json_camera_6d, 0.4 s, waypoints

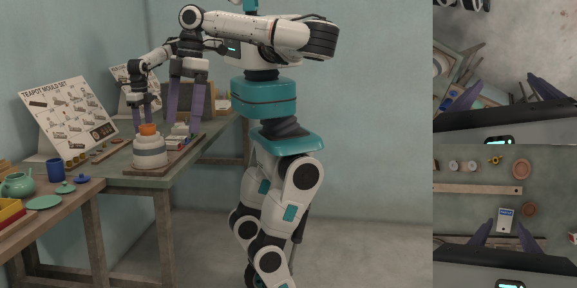R -287 -47 1743, 6 96 29, 38 -29 88, 68. L -87 -53 1111, -13 98 18, 49 22 -85, 128. Base. Camera 496, -6 -96 -29
{"right": {"position": [-0.287, -0.047, 1.743], "rotation": [-0.924, -0.053, 0.378, 0.377, -0.290, 0.880], "gripper": 0.068}, "left": {"position": [-0.087, -0.053, 1.111], "rotation": [0.865, 0.017, 0.501, 0.485, 0.221, -0.846], "gripper": 0.128}, "base": [0.000, 0.000, 0.000]}

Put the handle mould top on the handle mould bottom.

{"right": {"position": [-0.285, -0.009, 1.755], "rotation": [-0.921, -0.062, 0.384, 0.385, -0.284, 0.878], "gripper": 0.068}, "left": {"position": [-0.087, -0.053, 1.111], "rotation": [0.865, 0.017, 0.501, 0.485, 0.222, -0.846], "gripper": 0.128}, "base": [0.000, 0.000, 0.000]}
